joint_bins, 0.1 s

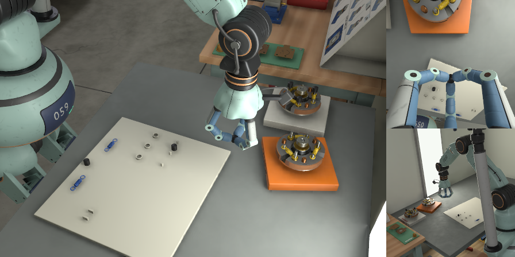R joints 7 37 87 1 49 95, 539 -73 105, -1 -1 -100, -21 -98 1, 9, tips 0 -12 132, 11 6 132, -11 6 132. Torso joints 272. Base. Camera 666 -708 717, -24 70 -67, 95 32 0

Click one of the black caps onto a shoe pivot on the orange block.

126 136 111 127 136 105 0 128 128 128 128 128 128 128 128 128 128 128 128 128
